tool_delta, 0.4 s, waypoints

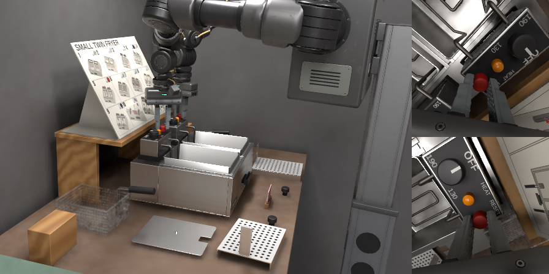R -71 376 1522, 0 100 0, -86 0 51, 20. L -119 376 1354, 1 100 1, -96 1 -27, 20. Base. Camera 1378, 2 29 96, 100 -6 0

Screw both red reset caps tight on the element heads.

R500500500500500614495 L501501500499501608495 B500500500
